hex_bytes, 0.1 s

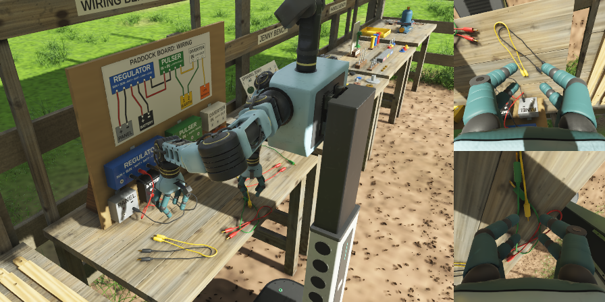R 82 907 1270, 0 100 0, 100 0 -4, 30, tips 19 -23 132, 19 23 131, -19 23 131, -19 -23 131. L -188 757 977, -5 100 4, -70 0 -72, 35, tips 19 26 131, 19 -26 131, -19 -26 131, -19 26 131. Base. Camera 992, -1 49 87, 100 2 0

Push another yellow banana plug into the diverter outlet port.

8627F984F80086C813D328008238008007E38008007E980080081E800800800800800800800AE6800800800800800800800800800800800800800800800
